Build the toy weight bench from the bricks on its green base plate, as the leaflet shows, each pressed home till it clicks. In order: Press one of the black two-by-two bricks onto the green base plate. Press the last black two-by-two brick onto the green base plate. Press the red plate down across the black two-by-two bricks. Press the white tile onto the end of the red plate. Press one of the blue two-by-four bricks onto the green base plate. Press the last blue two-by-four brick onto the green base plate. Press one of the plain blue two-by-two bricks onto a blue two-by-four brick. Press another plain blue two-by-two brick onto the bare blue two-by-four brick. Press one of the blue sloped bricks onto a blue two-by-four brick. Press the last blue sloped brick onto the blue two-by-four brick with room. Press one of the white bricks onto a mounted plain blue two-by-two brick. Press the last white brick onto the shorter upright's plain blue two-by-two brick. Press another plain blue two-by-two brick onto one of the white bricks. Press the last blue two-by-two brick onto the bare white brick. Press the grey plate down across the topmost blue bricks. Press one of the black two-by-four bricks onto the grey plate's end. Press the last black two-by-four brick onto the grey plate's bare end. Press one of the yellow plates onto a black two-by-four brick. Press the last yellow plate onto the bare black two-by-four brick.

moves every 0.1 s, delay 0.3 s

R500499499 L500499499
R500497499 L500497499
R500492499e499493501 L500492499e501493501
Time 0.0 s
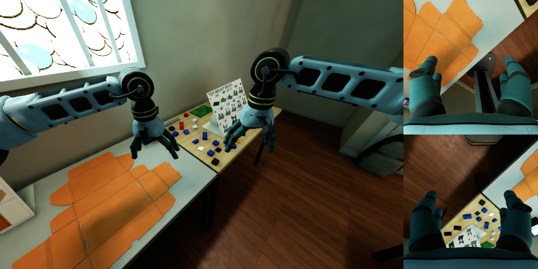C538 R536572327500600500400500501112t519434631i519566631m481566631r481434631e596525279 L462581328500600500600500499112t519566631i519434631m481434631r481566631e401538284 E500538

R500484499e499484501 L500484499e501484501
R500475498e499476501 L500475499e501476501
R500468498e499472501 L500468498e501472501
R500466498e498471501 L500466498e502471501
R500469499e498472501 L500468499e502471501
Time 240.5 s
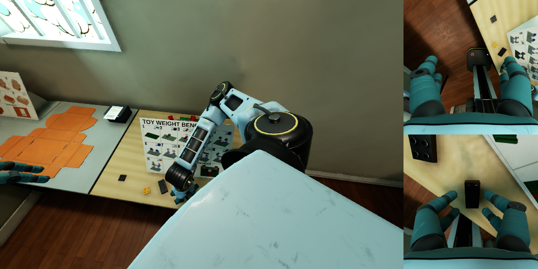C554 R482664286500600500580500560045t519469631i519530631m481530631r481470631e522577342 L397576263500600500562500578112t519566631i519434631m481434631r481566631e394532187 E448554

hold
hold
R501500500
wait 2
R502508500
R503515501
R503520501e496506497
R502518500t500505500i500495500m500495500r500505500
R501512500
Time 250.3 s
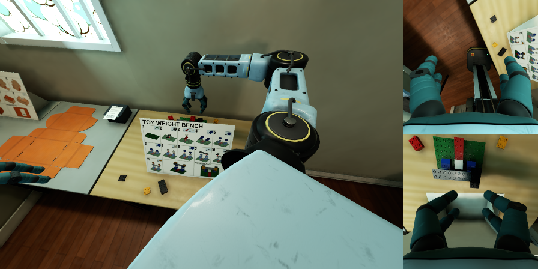C554 R492616374501600500600499494045t519469631i519530631m481530631r481470631e560553342 L397577263500600500562500578112t519566631i519434631m481434631r481566631e394532187 E448554

R481467454499492500500
R480474447499492499500
R479485440499492499500
R478494435499493500500
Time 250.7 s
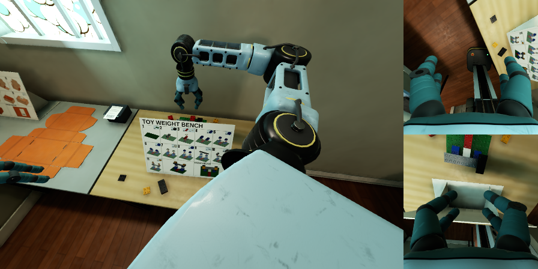C554 R486601363501600501600499502045t519469631i519530631m481530631r481470631e560549342 L397576263500600500562500578112t519566631i519434631m481434631r481566631e394531187 E448554

R478506434499493500500
R478514436499493500500
R479524440499492500500e468500508
R480531445499492501500e466503507
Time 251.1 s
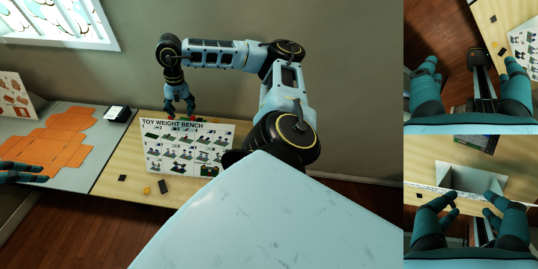C554 R478596344501600501599499511045t519469631i519530631m481530631r481470631e555548344 L397576263500600500562500578112t519566631i519434631m481434631r481566631e394531187 E448554

R481539449499492501500e463506506 Le499503501
R481545453499492501500e459510504
R481550456499492501500
R481553460499492501500
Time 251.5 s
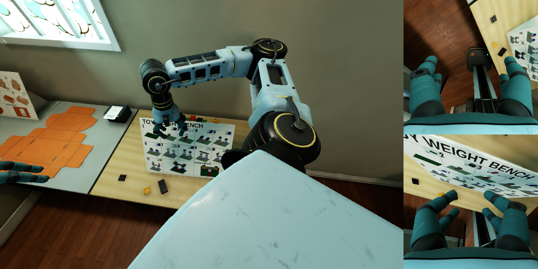C554 R471604325501600501598498520045t519469631i519530631m481530631r481470631e545548347 L397576263500600500562500578112t519566631i519434631m481434631r481566631e394531187 E448554

R481555463499493501500
R481557465499493501500
R480557467499493501500
R480557469499492501500
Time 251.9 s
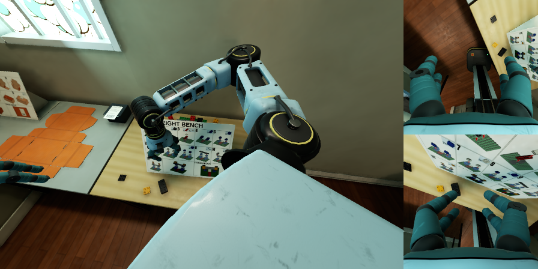C554 R465621311501600501596499529045t519469631i519530631m481530631r481470631e531552348 L397576263500600500562500578112t519566631i519434631m481434631r481566631e394532187 E448554

R480555473500492502500
R481553476500493502500
R485550481500494502500
R489545486
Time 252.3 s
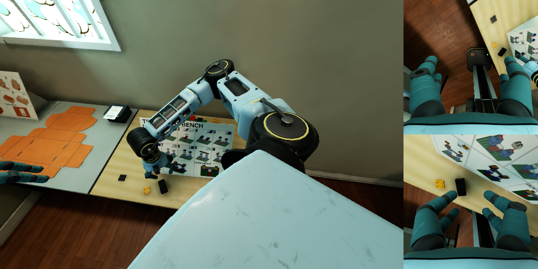C554 R458640300502600500593498537045t519469631i519530631m481530631r481470631e516561345 L397576263500600500562500578112t519566631i519434631m481434631r481566631e394532187 E448554

R495539492e487518488
R498532496500499501500
R500520499
R501510499
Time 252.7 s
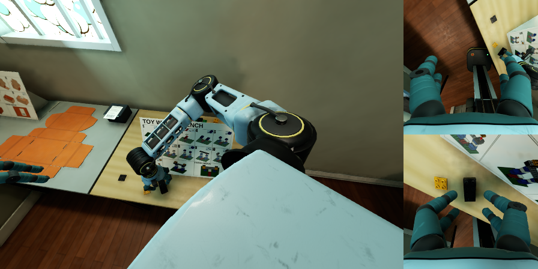C554 R452656295501600500591499542045t519469631i519530631m481530631r481470631e507570340 L397576263500600500562500578112t519566631i519434631m481434631r481566631e394532187 E448554

hold
hold
hold
R502508501
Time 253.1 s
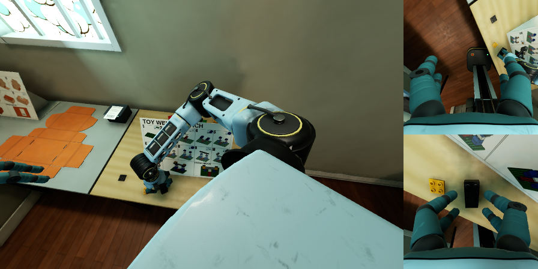C554 R452663294501600500590499543045t519469631i519530631m481530631r481470631e505574337 L397576263500600500562500578112t519566631i519434631m481434631r481566631e394532187 E448554

R503516501
R503520501
R502518500t500505500i500495500m500495500r500504500
R501512500
R501507499t500505500r500504500
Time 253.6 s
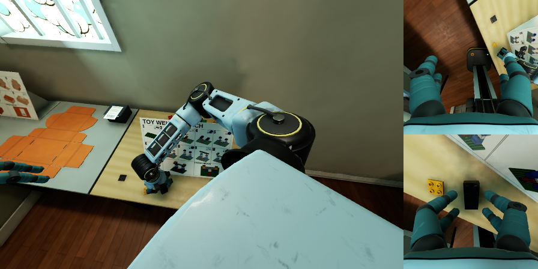C554 R452666294500600500590499543045t519469631i519530631m481530631r481470631e505575337 L397576263500600500562500578112t519566631i519434631m481434631r481566631e394532187 E448554

R501502500500500501500t500505500i500495500m500495500r500504500
Rt500505500i500495500m500495500r500504500
R501500500t500505500i500495500r500504500
Rt500502500i500495500m500495500r500504500
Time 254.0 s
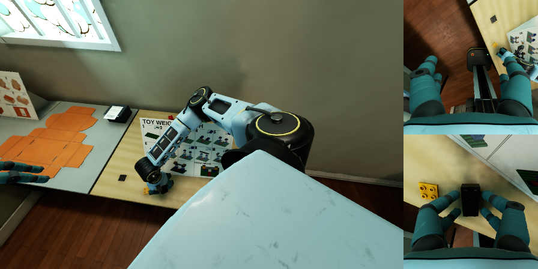C554 R452671294500600500590499543036t519474631i519526631m481526631r481473631e504578336 L397576263500600500562500578112t519566631i519434631m481434631r481566631e394532187 E448554

Rt500499500i500501500m500498500r500504500
Rt500506498i500491498m500492498r500507498
Rt500518493i500474489m500475489r500525490
Rt500528486i500459476m500461477r500539478
R501494500t500530484i500456472m500457473r500542474
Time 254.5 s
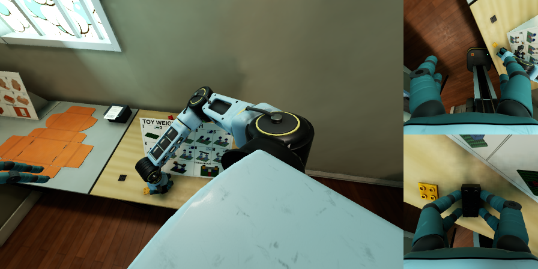C554 R452671295500600500590500543029t519478631i519523631m481522631r481477631e504578336 L397576263500600500562500578112t519566631i519434631m481434631r481566631e394532187 E448554

R501486499m500458473
R501475501t499529486
R501467503500501500500
R502460509500503500500
R503454515500505500500
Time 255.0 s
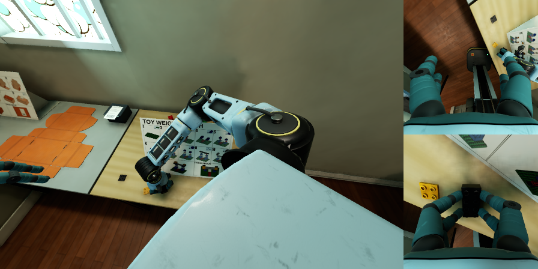C554 R452670295500600500590500543025t519481630i519521631m481520630r481479630e505577336 L397576263500600500562500578112t519566631i519434631m481434631r481566631e394532187 E448554

R503449521500506500500
R504445524500506499500e519469515
R504443525500507499500
R504440526500507499500
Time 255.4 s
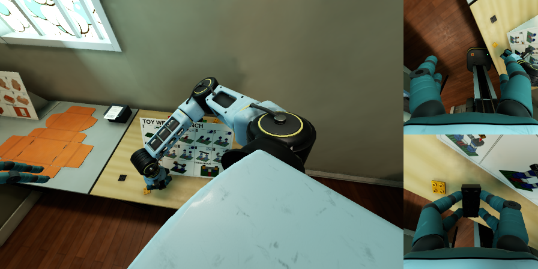C554 R453657297499600500591501541025t518481630i519521631m481520630r481480630e508571340 L397576263500600500562500578112t519566631i519434631m481434631r481566631e394532187 E448554

R504440528500507499500
R504439530500507499500
R504441532500507500500
R505442533500507500500
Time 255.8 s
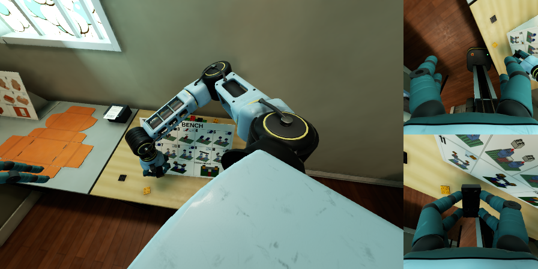C554 R454638305499600500594501533025t518481630i519521631m481520630r481480630e516561345 L397576263500600500562500578112t519566631i519434631m481434631r481566631e394532187 E448554

R505445535500506499500
R505448538500506499500
R505453541500507499500
R506459545500507500500e517486500
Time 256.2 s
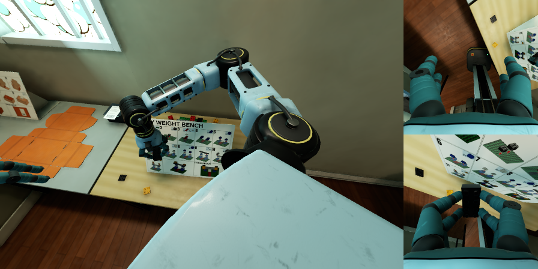C554 R455618316499600500597501525025t518481630i519521631m481520630r481480630e525552347 L397576263500600500562500578112t519566631i519434631m481434631r481566631e394532187 E448554

R507466549500507499500e516488500
R508472554501507500500e511489499
R508481558501507500500e510494499
R509490561501507500500
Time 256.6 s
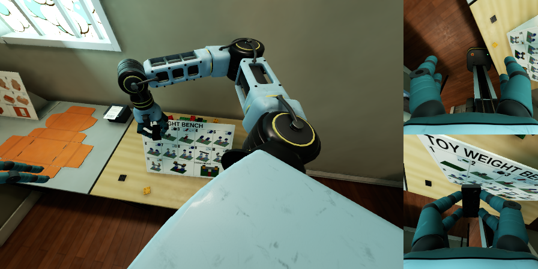C554 R457602330499600500598501518025t518481630i519521631m481520630r481480630e532547348 L397576263500600500562500578112t519566631i519434631m481434631r481566631e394532187 E448554

R509501561501507500500
R510511559501507500500
R509523554501507500500
R509531548501507500500t501528487i500457472
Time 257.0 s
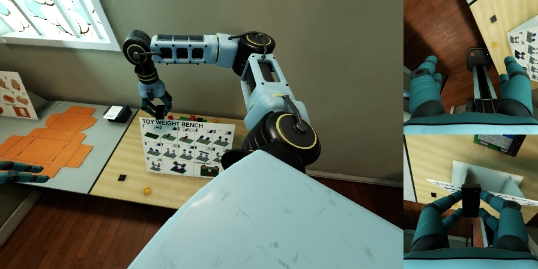C554 R459594349499600500600501510025t518481630i519521631m481520630r481480630e536544348 L397575263500600500562500578112t519566631i519434631m481434631r481566631e394532187 E448554

R508539540502507500500
R507545534502507500500
R506550528502507500500
R506554524501507500500
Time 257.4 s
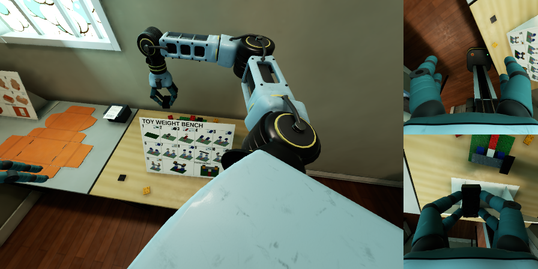C554 R462599368499600499600501502025t519481630i519521631m481520630r481480630e536546348 L397575263500600500562500578112t519566631i519434631m481434631r481566631e394532187 E448554

R505555520501506500500
R505555516501506501500
R504553512502506501500
R504550508502505501500
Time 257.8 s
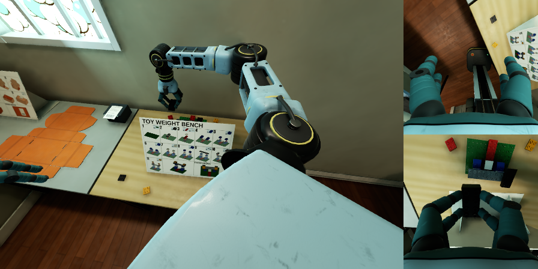C554 R464615379500600500600500493025t519481630i519521631m481520630r481480630e534552348 L397575263500600500562500578112t519566631i519434631m481434631r481566631e394532187 E448554

R502545504
R501540501
R500530499
R500517498501500500500
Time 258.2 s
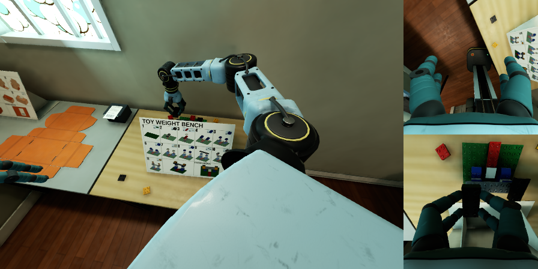C554 R465634384500600500599501486025t519481630i519521631m481520630r481480630e530558347 L397575263500600500562500578112t519566631i519434631m481434631r481566631e394531187 E448554

hold
hold
hold
hold
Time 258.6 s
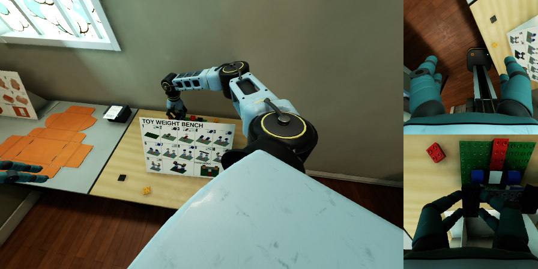C554 R466645385499600501599501486025t519481630i519521631m481520630r481480630e528563346 L397575263500600500562500578112t519566631i519434631m481434631r481566631e394532187 E448554

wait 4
R500501498499500499500
R500502498499500498500
R500504498
R500504498
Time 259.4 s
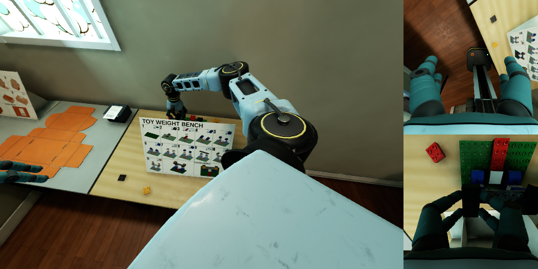C554 R465645385499600501599501486025t519481630i519521631m481520630r481480630e527563346 L397575263500600500562500578112t519566631i519434631m481434631r481566631e394532187 E448554

R501506499
R501507499e492501499
R501509499
R501511499
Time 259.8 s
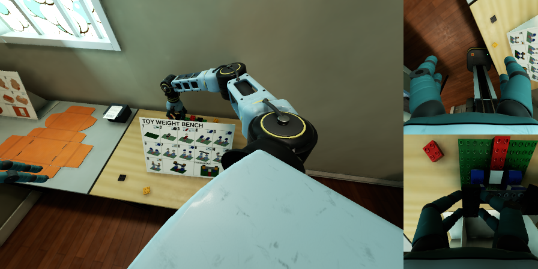C554 R465647384501600500599499485025t519481630i519521631m481520630r481480630e526564346 L397575263500600500562500578112t519566631i519434631m481434631r481566631e394532187 E448554

R501512499
hold
R501504499t499529485
R501500499
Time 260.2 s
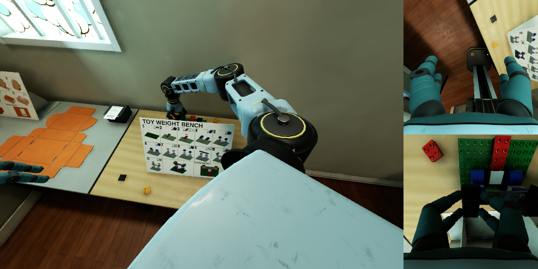C554 R465649385501600500599499486025t519480630i519521631m481520630r481479630e524564347 L397576263500600500562500578112t519566631i519434631m481434631r481566631e394532188 E448554

hold
R501500499
hold
hold
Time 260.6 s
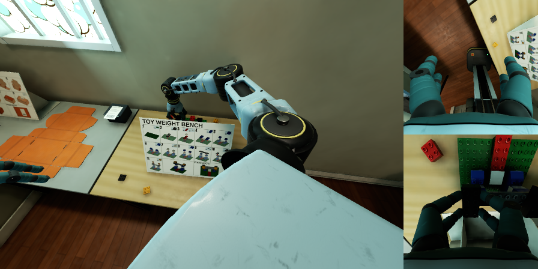C554 R465649385501600500599499485025t519481630i519521631m481520630r481480630e524564347 L397576263500600500562500578112t519566631i519434631m481434631r481566631e394532188 E448554

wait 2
Rt500521491i500463481m500463481r500536482
Rt500509499i500479493m500480494r500518495
Rt500487505i500509505m500510505r500489505
Rt500463503i500532503m500533503r500467503
Rt500463502i500538501m500539501r500461501
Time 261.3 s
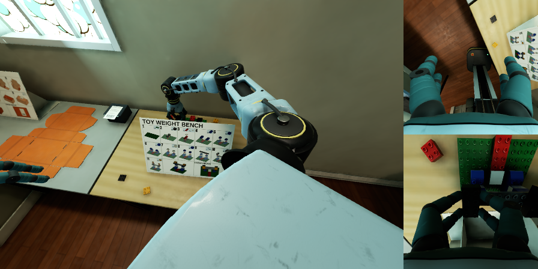C554 R465649385501600500599499485025t519480630i519521631m481520631r481479630e524564346 L397576263500600500562500578112t519566631i519434631m481434631r481566631e394532187 E448554

Rt500471497i500533497m500533497r500468497
Rt500484496i500522496m500522496r500479496
hold
hold
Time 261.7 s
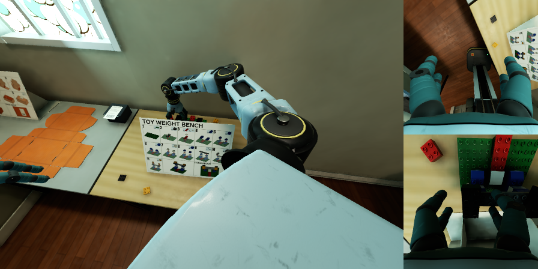C554 R465649385501600500599499486089t519446634i519550635m481550635r481449635e525564346 L397576263500600500562500578112t519566631i519434631m481434631r481566631e394532187 E448554

R501488499t500511499i500490499m500490499r500511499
R500477499t500512500r500511500
R499465498500502500500t500512500m500490500r500511500
R498458497500504500500t500512500i500490499m500490499r500511499
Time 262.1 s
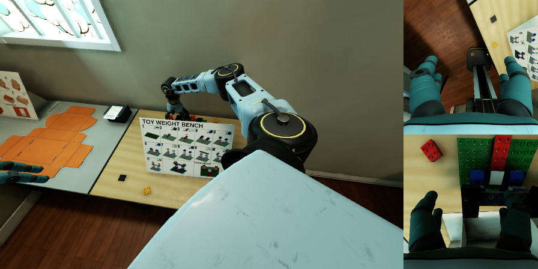C554 R465649385501600500599499486112t519435631i519565632m481565631r481435631e525564346 L397576263500600500562500578112t519566631i519434631m481434631r481566631e394532187 E448554

R495451495499507500500t500512495i500489499m500489499r500511499
R492447493499509500500t500512490i500488494m500489496r500511494
R488445490499512500500t500517483i500487488m500488488r500513487
R485444487500513499500t500514485i500483483m500483483r500516483
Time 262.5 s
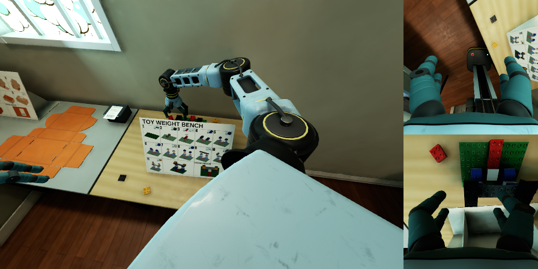C554 R465638384501600501599499483083t519452631i519551631m481551631r481450631e528560347 L397576263500600500562500578112t519566631i519434631m481434631r481566631e394532187 E448554

R481444483500513499500t500510488i500486485m500486484r500514485
R478446478500513499500t500504495i500490489m500489488r500510489
R474450472499513500500t500502497i500493493m500493492r500507493
R471454466499514500500t500502498i500498497m500498497r500502497
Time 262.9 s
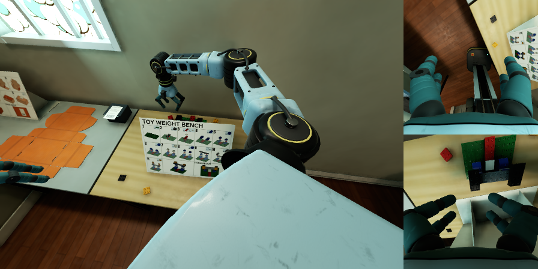C554 R461619381501600500595499470046t519471614i519533618m481534619r481467618e529554348 L397576263500600500562500578112t519566631i519434631m481434631r481566631e394532187 E448554

R468462458499513500500t500502499i500498498m500498498r500502498
R465469452500513500500t500504498i500494497m500494497r500506497e474484494
R463480446500513500500t500501500i500499500m500499500r500501500e471488493
R463489442500514500500
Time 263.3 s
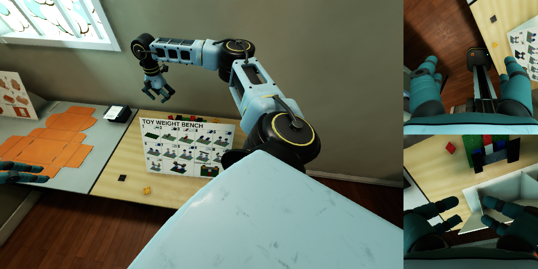C554 R452603372501600500589499455034t519475609i519525610m481525610r481475610e525548347 L397576263500600500562500578112t519566631i519434631m481434631r481566631e394532187 E448554

R465500439499514500500i500502501m500502501r500498501
R468510438499513500500i500501500
R472519439499513501500
R476526441500513501500t500499500
